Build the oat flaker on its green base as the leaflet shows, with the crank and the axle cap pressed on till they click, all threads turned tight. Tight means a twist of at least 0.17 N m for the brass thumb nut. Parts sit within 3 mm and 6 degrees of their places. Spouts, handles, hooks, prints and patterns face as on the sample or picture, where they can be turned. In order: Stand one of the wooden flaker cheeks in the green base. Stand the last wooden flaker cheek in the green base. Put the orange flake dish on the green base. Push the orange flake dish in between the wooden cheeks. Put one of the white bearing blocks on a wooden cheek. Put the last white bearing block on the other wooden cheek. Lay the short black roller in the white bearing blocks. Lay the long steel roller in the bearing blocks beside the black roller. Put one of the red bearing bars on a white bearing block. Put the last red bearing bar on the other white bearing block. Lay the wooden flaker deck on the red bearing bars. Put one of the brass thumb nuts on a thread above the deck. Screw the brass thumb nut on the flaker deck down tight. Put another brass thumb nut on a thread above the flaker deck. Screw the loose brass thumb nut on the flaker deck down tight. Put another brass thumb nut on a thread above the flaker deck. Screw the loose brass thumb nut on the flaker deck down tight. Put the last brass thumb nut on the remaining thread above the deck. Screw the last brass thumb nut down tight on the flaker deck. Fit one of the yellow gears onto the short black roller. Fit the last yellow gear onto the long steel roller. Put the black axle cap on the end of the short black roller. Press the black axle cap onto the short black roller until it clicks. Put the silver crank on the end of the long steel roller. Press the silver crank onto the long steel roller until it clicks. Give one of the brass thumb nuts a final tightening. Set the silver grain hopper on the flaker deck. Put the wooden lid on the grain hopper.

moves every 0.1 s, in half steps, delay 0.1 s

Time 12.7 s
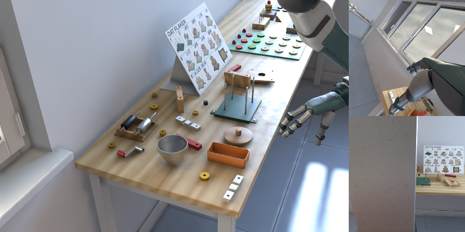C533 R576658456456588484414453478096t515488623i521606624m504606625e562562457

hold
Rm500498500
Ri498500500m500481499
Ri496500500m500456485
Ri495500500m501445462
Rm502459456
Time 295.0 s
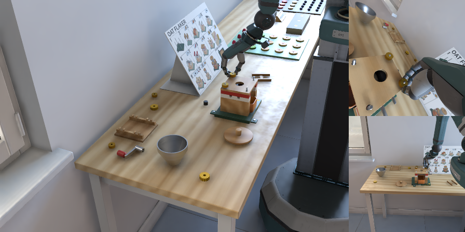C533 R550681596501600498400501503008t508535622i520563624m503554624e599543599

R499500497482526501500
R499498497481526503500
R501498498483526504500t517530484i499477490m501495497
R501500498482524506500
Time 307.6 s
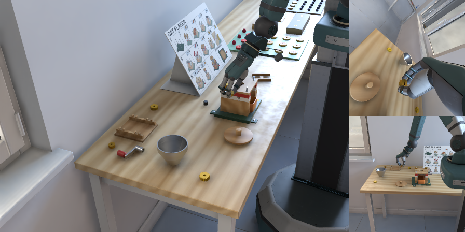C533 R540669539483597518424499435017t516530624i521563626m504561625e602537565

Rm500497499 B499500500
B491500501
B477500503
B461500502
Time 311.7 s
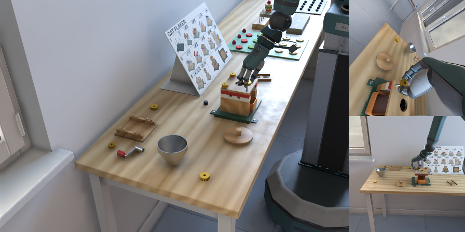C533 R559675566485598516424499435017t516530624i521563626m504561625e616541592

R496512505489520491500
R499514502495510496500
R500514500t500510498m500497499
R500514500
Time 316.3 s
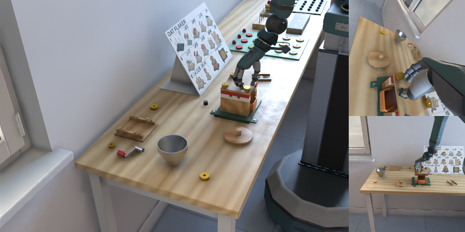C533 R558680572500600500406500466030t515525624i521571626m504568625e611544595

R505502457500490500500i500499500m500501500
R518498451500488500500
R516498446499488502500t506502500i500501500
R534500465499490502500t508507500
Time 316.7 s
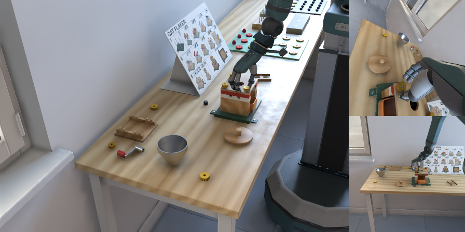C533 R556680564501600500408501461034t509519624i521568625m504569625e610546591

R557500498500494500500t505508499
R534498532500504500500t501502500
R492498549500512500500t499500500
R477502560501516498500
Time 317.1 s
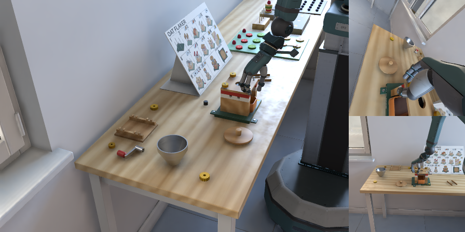C533 R564680562500600500410500457029t517526624i521569625m504571626e613544590

R482502564501516498500m499493498
R466500535500510500500i500495500m500495499
R448500495i500492499m500499500
R468502467500496500500i500498500
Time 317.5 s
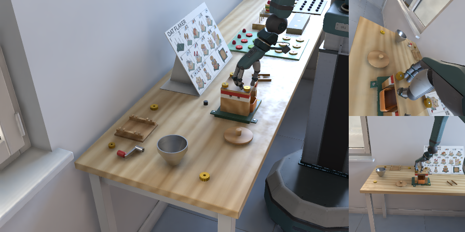C533 R558680572500600500406500466029t516525624i521571626m504568625e611544595

R505502457500490500500
R518498451500486500500m500501500
R516498446500488500500t506502500
R534500465499490502500t508507500
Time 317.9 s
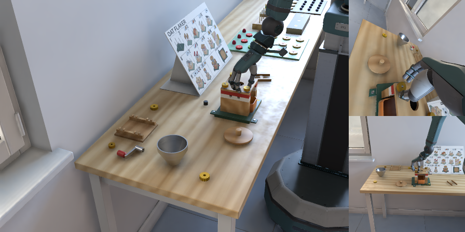C533 R556680564500600500408501460034t509519625i521568626m504568625e611546591

R557500498t505508499
R534498532500504500500t501502500
R492498549500512500500t499500500
R477502560501516498500
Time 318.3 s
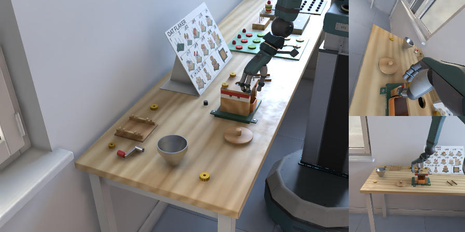C533 R564680562499600500410499457029t517526624i521568626m504571626e613544590

R482502564501516498500t499499500m499493499
R466502535m500495499
R446502499i499493499m500499500
R455500488i500498499
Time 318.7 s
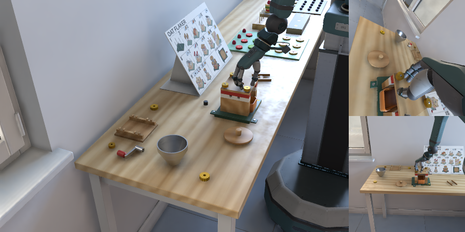C533 R558680572500600500406500466029t516525624i521570626m504568625e610544595

R482500497
hold
hold
R511500479500496500500
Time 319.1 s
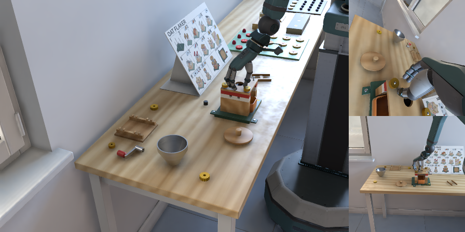C533 R553680571500600500406500466029t515525624i521568625m504568625e609546595

R524500458500490500500
R521500446500488500500
R516500446500488500500
R536500467500490500500t507507500
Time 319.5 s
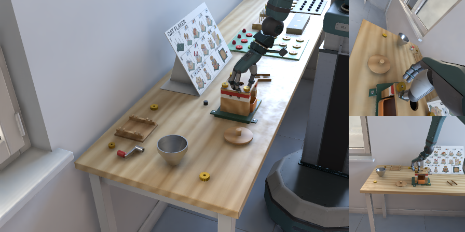C533 R556680564500600500408501461035t509518625i521568625m504569625e610546591

R557500498500494500500t505508499
R533498529499504502500t501503500
R491498546500512500500t499500500
R477502560501516498500
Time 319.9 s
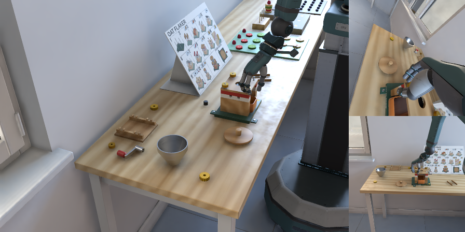C533 R564680562499600500410499457029t517526624i521568625m505571626e613544590

R482502564501516498500m499493498
R468500534500510500500i499496500
R450500496i499493500m500499500
R468502467500496500500i500498500m500501500
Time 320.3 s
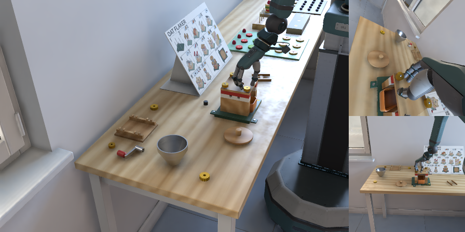C533 R558680572500600500406500466029t515525624i521570625m504568625e611544595

R503502456500490500500
R518498451500486500500
R515498448500488500500t506502500i500501500
R536500467500490500500t508507499
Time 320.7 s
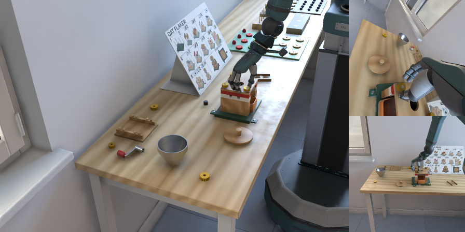C533 R556680564500600500408500460035t509519625i521568625m504569625e611546591

R557500498t506508499
R533498529499504502500t501502500
R491498546500512500500t499500500
R477502560501516498500
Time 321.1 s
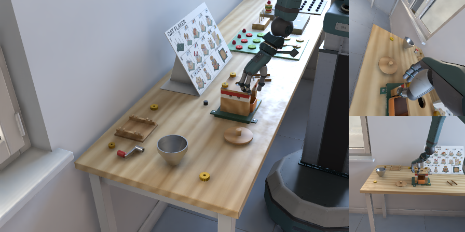C533 R564680562499600500410499457030t517526624i521569625m504572626e613544590

R482502564501516498500m500493499
R466502535500510500500m500495499
R449502498i499492499m500499500
R468500469500496500500i499497499
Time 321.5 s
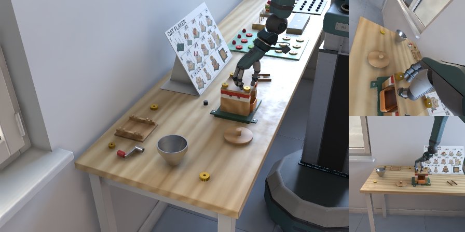C533 R558680572500600500406500466029t516525624i522571626m504568625e610544595

R505500457500490500500i500499500
R519498449500486500500i500501500
R514498447500488500500
R518500467499492502500t510507500
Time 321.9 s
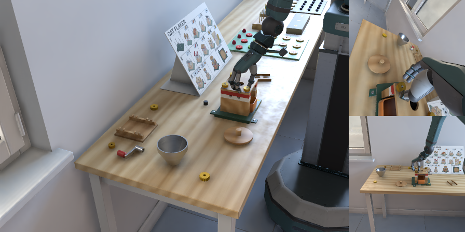C533 R556680564500600500408501460034t507519624i521568625m504568625e611546591

R529500497501494503500t506509500
R524500515508484506500t501502500
R508500512519472512500t499500500
R496502509524464515500t498499500
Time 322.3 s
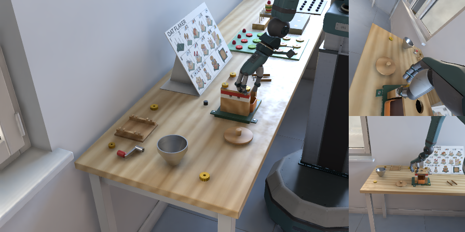C533 R561680562498600503412499453028t517526624i521569625m504568625e612545589

R493502510525462517500
R496502514523466516500
R497502512521472513500
R498502506512482507500
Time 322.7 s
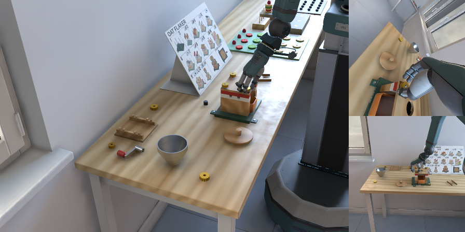C533 R560681565483597518427500431028t515525624i521569625m504568625e612545589

hold
hold
hold
Rt500501500i500499500m500499500
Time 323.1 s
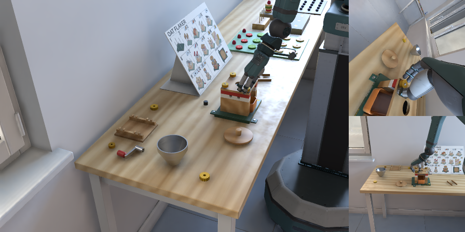C533 R559681565478595522433502426028t515525624i521569625m504568625e612545589

Rt500505500i500495500m500495500
hold
Rt500505500i500495500m500495500
Rt500499500i500495500m500495500
Ri500495500m500495500
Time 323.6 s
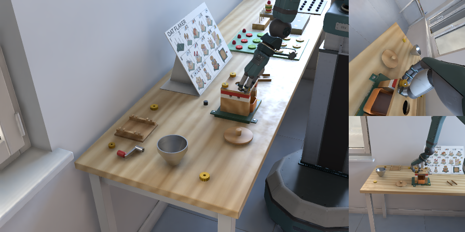C533 R559681565479595522433502426020t515528625i521564625m504563625e612545589

Ri500501500m500495500
R499500502500500500500t500502500i500499500m500499500
R501500503t501519495i499488496m500495498
Rt503530489i499480492m501491495
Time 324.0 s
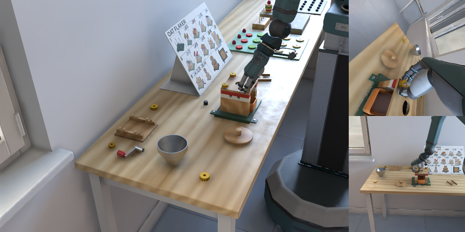C533 R559681565478595522433502426019t515527625i521563626m504560626e612545589

Rt503530488i499479491m501490494
Ri499479492m501489495
Rt504533486i498477490m500488495
Rt505536483i497474488m500487494
Rt506540480i497472487m500486493
hold
Rt505536483i498474488m502488494
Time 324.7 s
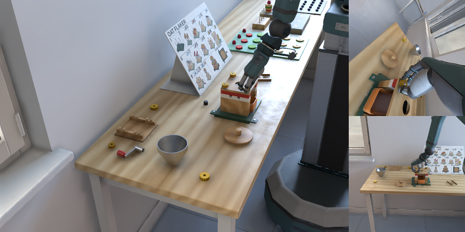C533 R559681566478595522433502426014t515530624i521561625m503558625e612545589

Rt505530488i499478491m502490496
Rt505533486i500476490m502489495
Rt506536483i500474488m501487494
Rt505535484i501475489m501488494
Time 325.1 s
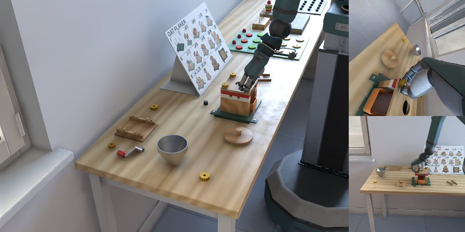C533 R559681565478595522433502426015t514530624i517562625m504559626e612545589

Rt506536483i503474488m501487493
Rt506540480i502471486m501486492
R499498502497506497500
R497498501492514492500i499472487m500486493
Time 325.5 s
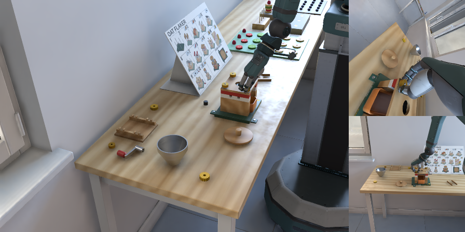C533 R559681566479595522433502426015t515530624i521561625m505558625e612545589

R497500501489520491500
R497498503488522488500
R497498503488524488500
R497498503487524490500t508537482i498475488m501488494
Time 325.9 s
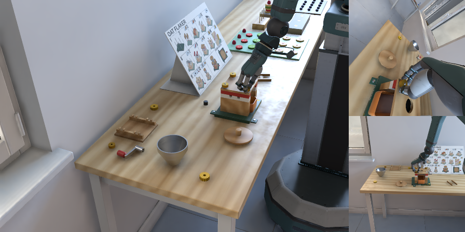C533 R559681566489598516423502437014t513530624i522560625m504558625e612545590

R496498505487524490500t509539481i498475488
R496498505487526490500t510540480i498473487m501487494
R498498506486526492500
R497498507485526494500
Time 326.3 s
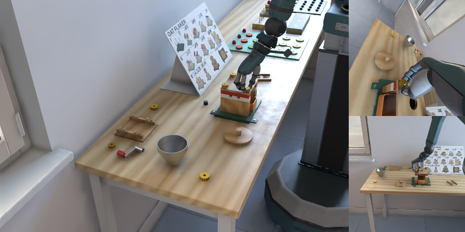C533 R559681566498600507413502452014t512530624i521560625m504558625e611545591

R498498506485526494500
R498498506485526494500
R498498506485524494500
R498498506484524496500
